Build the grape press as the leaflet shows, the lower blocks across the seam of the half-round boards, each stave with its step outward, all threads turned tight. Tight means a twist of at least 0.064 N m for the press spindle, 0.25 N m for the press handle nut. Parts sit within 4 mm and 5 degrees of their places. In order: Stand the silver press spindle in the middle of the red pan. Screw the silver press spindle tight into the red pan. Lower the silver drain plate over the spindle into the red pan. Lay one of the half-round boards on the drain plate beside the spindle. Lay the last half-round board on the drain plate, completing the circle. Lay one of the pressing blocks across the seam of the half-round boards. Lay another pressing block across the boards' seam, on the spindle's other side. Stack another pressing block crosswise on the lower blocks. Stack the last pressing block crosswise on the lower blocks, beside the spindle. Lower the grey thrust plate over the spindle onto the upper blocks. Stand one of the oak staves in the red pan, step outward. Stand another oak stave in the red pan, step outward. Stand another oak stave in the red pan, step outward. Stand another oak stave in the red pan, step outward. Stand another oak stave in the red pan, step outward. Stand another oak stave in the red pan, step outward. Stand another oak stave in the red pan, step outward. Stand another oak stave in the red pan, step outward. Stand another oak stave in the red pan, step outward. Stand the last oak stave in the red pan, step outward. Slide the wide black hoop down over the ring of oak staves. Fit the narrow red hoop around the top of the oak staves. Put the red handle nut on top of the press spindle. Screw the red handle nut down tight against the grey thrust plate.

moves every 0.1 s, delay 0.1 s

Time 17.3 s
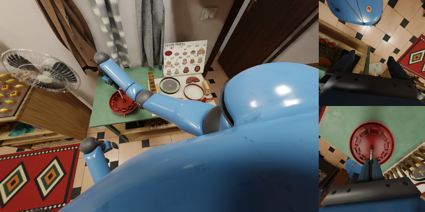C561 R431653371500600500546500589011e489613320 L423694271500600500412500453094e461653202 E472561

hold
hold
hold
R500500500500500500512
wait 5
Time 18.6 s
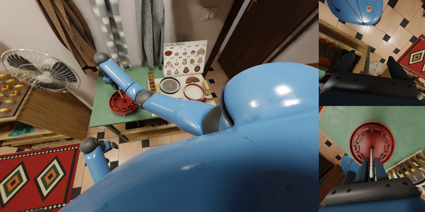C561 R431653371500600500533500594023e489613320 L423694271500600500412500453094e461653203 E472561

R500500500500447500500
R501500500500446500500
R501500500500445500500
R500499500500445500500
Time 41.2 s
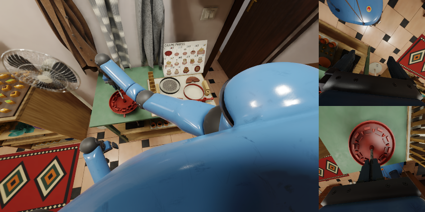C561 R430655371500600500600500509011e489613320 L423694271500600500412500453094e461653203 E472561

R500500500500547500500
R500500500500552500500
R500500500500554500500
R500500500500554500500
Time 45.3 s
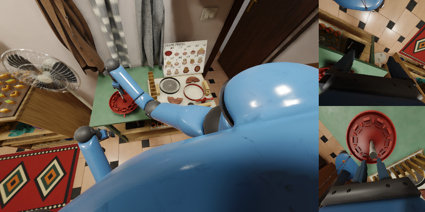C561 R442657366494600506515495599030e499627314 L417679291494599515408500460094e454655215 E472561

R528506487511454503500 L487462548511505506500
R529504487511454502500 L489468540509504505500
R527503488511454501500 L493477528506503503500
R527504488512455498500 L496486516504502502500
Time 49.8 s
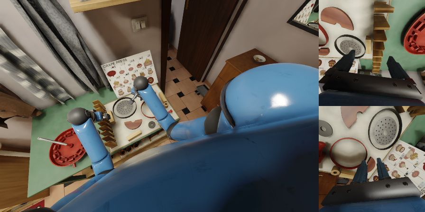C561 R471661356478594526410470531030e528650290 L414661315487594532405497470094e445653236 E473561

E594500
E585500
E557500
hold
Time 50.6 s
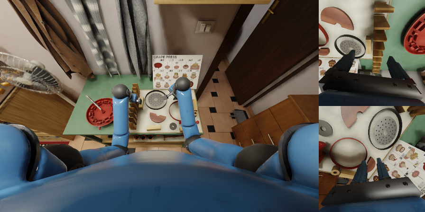C561 R530661358492594533433470568030e552650274 L461661348503594534401497516094e453653263 E500561

hold
R498505502499492497500 L505502509498502501500
R495510505499482494540 L510506519496503502460
R492517509498472490540 L516511531494505502460
R490523511497463487540 L520516541492506503460
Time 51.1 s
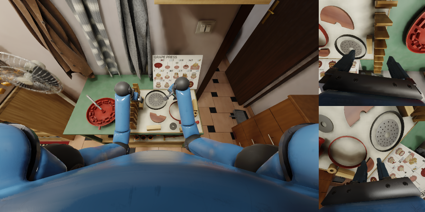C561 R529663359492595531423474559030e551649275 L463662352503595531402497519094e454652268 E500561

R489525512496458487540 L520523544490506503460
R488525513495456488540 L517530543490505503460
R488525512495455489540 L512536539490505502460
R488524511496455490500 L508539535491504500462
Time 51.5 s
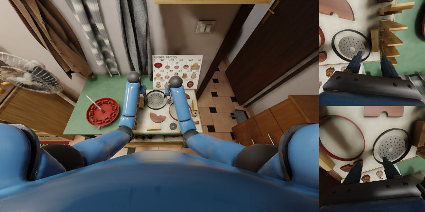C561 R524674364495598520400494503069e548647281 L471673370500599517404496528048e459644287 E500561

R488523510495457492500 L506537531493503500500
R489522510495460494500 L504533527494502500500
R490522511495460495500 L503528521495502500500
R489523511494458495500 L502523513497501500500
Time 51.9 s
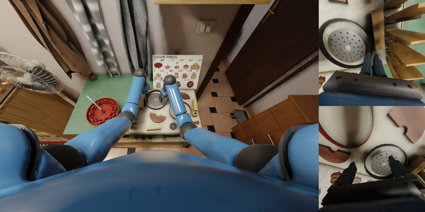C561 R519685369497600510419504441094e545642289 L475689384500600503406499533010e461633303 E500561

R490522509494463497500 L501516506
R493519506496475498500 L500507502500500500500
R497513503499486499500
R499506500
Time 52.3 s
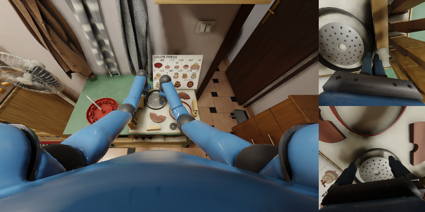C561 R515695373500600500461500408094e541636298 L475697388500600500406500534010e462627309 E500561

R500501499
R500499500500500500500
R500500500
hold
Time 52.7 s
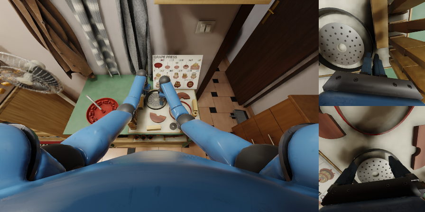C561 R514697374500600500465500406094e541635298 L475697388500600500406500534010e462627310 E500561

hold
hold
L500500500
L500500501
hold
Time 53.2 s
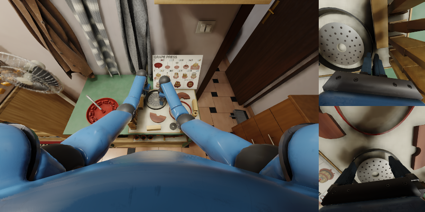C561 R514697374501600500465500406094e541635298 L475697388500600500406500534010e462627310 E500561

hold
hold
L501505499
L501511499
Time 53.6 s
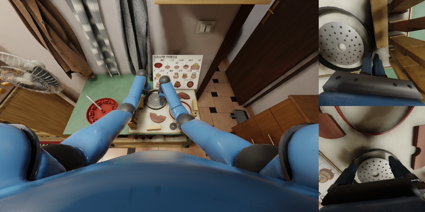C561 R514697374501600500465500406094e541635298 L475697388500600500406500534010e462627310 E500561

L500513499
L500512500
L500512500
L501511500
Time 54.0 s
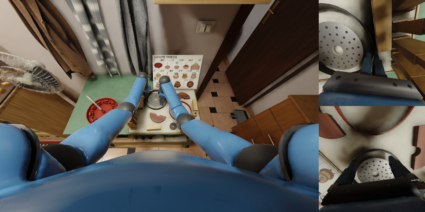C561 R514697374501600500465500406094e541635298 L475703388500600500406500534010e462626311 E500561

L503506499
L505501498
R499505499500500501500 L506500497
R499510499 L507500497
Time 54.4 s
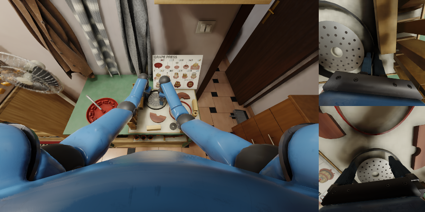C561 R514697374501600500465500406094e541635298 L476705388500600500406500534010e463625312 E500561

R500512500
R500513500
R500512500
R500510500
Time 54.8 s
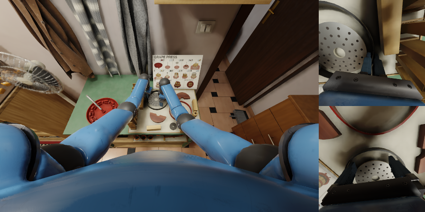C561 R514702374500600500465500406094e541635299 L478705387500600500406500534010e464626311 E500561

R499506500 L502500499
R498501501 L503500499
R497499501 L505500498
R496499501 L506500498
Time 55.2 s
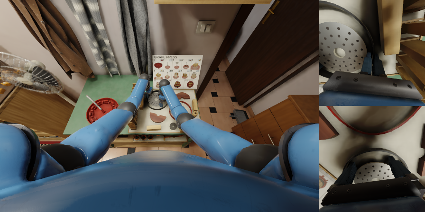C561 R514705374500600500465500406094e540634299 L478705387499600500406499534009e464626311 E500561

R495499502 L506500498500500499500
R495499502501499501494
hold
hold
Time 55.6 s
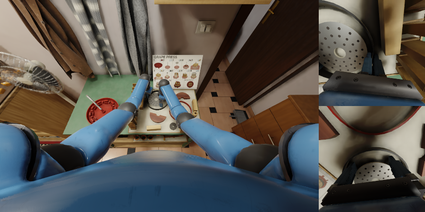C561 R514705374501600500465500406094e540634300 L478705387499600501406499534008e464626311 E500561

hold
hold
R494499502
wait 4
R494493502 L506494498
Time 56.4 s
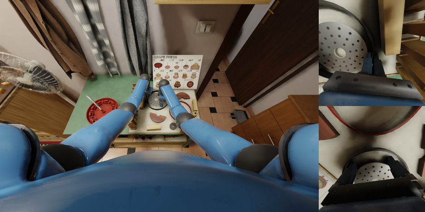C561 R514705374501600499465500406090e540634300 L478705387499600501406498534008e464626311 E500561

R494486502 L506487498
R494479503 L506481498
R494476502 L505478497
R494469502 L505472497
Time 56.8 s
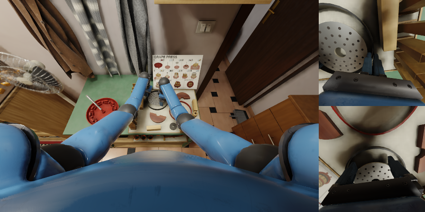C561 R514700373502600499465500406090e540635299 L478700387499600501406498534008e464628309 E500561

R493462502 L505465498
R494459502 L506462498
R494459502 L506461497
R493459502 L505461497
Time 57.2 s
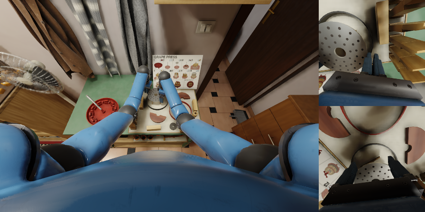C561 R514685373502600499465500406090e540635298 L478685387499600501406498534008e464629307 E500561

R492458501 L503462496500500498500
R487460497504500501500 L499463492502500497500
R481465492507500500500 L493467487505501496500
R475474487510499499500 L487476482507502495500
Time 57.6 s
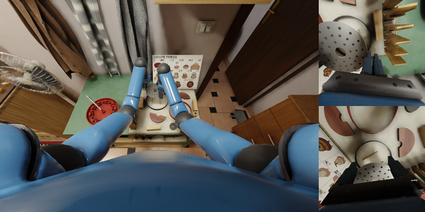C561 R512669372503600502465503406090e538634299 L476669385499600505406498533008e463630307 E500561

R472482484511499498500 L484485480509501494500
R470489483511500498500 L483492479509501494500
R470494482512500498500 L482497479509501494500
R468497481512499499500 L480499477509501494500
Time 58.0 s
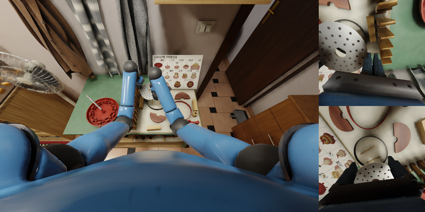C561 R503664365509598517465519408090e534637292 L467663378505598520406498533008e457639297 E500561

R466497479511498499500 L478500475509501495500
R465496478510498499500 L477500474508502495500
R464497478508499499500 L476499474506502495500
R463497478506499500500 L476499474505502496500
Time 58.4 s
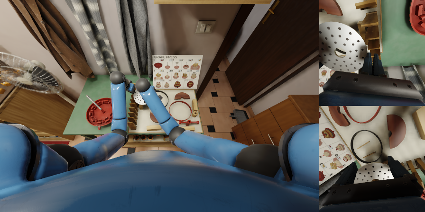C561 R490664355514594531467534412090e530641282 L454663368510594533406499533007e451647281 E500561

R463497478505498501500 L476501474503501497500
R463497477504498502500 L476501474501501498500
R464497478503498502500 L477500474501502498500
R469496481 L481500477
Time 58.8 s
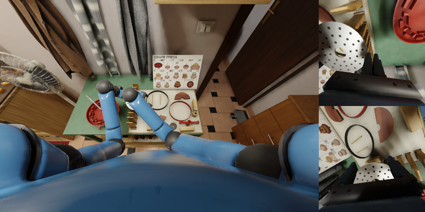C561 R477664345516592536468539414090e524642276 L441663358512592538406498533007e447651270 E500561

R474496485502498502500 L487500482
R483496493 L496500490
R490497499 L503500496
hold
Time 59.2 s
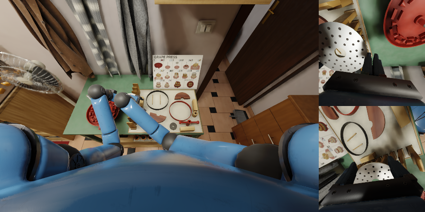C561 R471664339516592537468540414090e521641274 L434663353512591539406498533007e446652265 E500561

hold
hold
hold
L506499497
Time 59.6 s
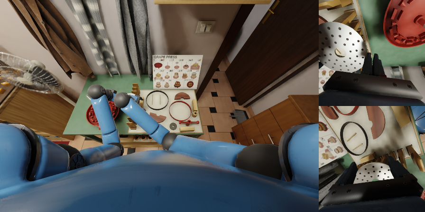C561 R470664339516592537468540414090e520641274 L434663352512591539406498533007e446652265 E500561

R494492501e499496500 L506496498e500497499
R494486501e499489500 L507490498e500490499
R493480501e499482500 L506483498e500483499
R493475501e498478500 L506477497e500480500
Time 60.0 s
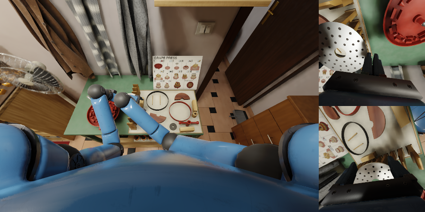C561 R470664339516592537468540414090e520642274 L434663352512591539406498533007e446653265 E500561

R493470501e497477501 L506473497e499479502
R493470501e497478501 L506474498e499479502
R493474501e498479500 L506478498e500480500
R494477501e499480500 L507480498e500480499
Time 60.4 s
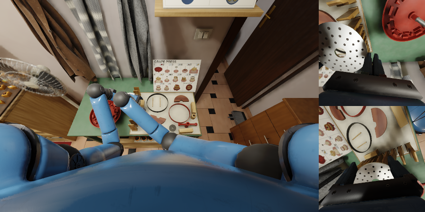C561 R470662339516592537468540414090e520641274 L434661352512591539406498533007e446653266 E500561

R494478501e499479500 L507480498e500480498
R494476501e499479500 L506479497e500479499
R493476501e499479500 L506479497e500480499
R493477501e499479500 L506480497e500480499
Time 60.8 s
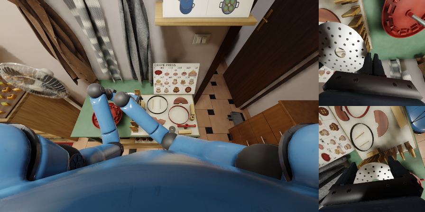C561 R470662339516592537468540414090e520642274 L434661352512591539406498533007e446653266 E500561

R493477501e499479500 L506480498e500480499
R494478501e499479500 L506481498e500480498
R494482501e500480499 L507485498e501481496
R494489501e500487499 L507492497e501488496
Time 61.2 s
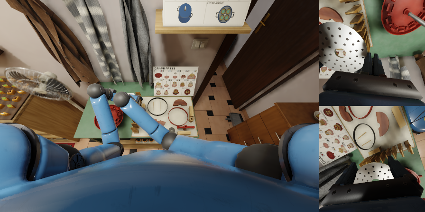C561 R470662339516592537468540414090e520640274 L434662352512591539406498533007e446652266 E500561

hold
R493496501
hold
hold
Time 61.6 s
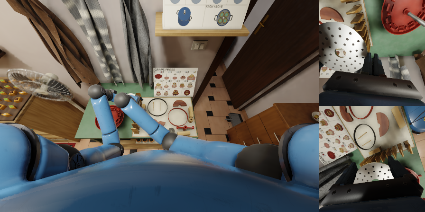C561 R470664339516592537468540414090e520641274 L434663352511591539406498533007e446652265 E500561

L506499498
hold
B500502500
B500508500
B500517500
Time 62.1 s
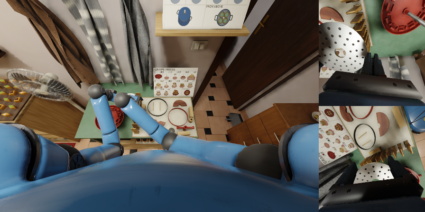C561 R470664339516592537468540414090e520641274 L434663352511591539406498533007e446652265 E500561

B501526500
B501534500
B501541500
B501546500
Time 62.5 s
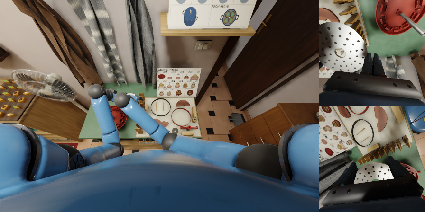C561 R470664339516592537468540414090e516641274 L434663352511592539406497533007e442652265 E500561

B501549500
B501550500
B501551500
B501550500
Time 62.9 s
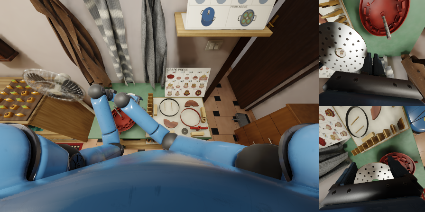C561 R470664339516592537468540414090e518641274 L434663352512591539406498533007e443652265 E500561

B501547500
B501542500
B501536500
B500529500
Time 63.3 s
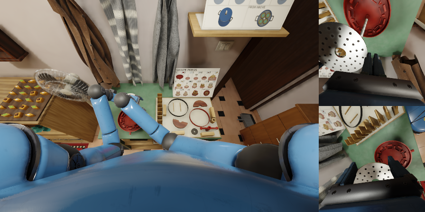C561 R471664339516592537468540414090e522641274 L435663352512591539406498533007e447652265 E500561

B500521500
B500512500
hold
hold
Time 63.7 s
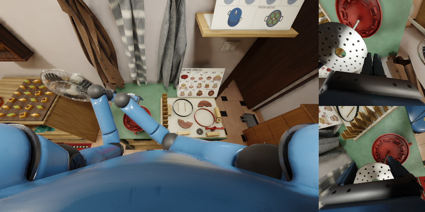C561 R471664339516592537468540414090e522641274 L435663352512591539406498533007e447652265 E500561

hold
hold
hold
hold
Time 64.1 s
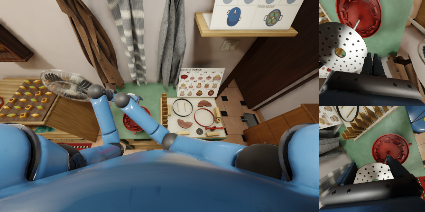C561 R470664339516592537468540414090e520641274 L434663352511591539406498533007e445652265 E500561

hold
hold
hold
R496502499500499502500 L508507497498502497500
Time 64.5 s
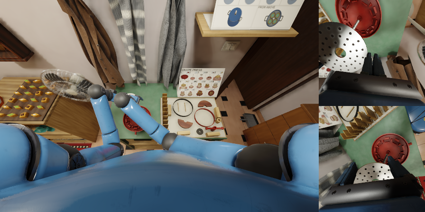C561 R470664339516592537468540414090e521641274 L434663352512591539406498533007e446652265 E500561

R497510498498500501500 L508516496497502496500
R496519499496499502500 L506524497494502497500
R495526500494499504500 L504530498492502500500
R495529501493499505500 L504532498492502501500
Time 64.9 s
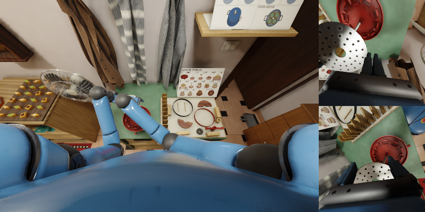C561 R471669339517593533467537413090e521641274 L435670352513593535406501534008e446653264 E500561

R496530501493499505500 L505532498492501501500
R496530501493499505500 L506532498491501501500
R496529501493499505500 L505532498491501501500
R495529501494499505500 L504532498492501501500
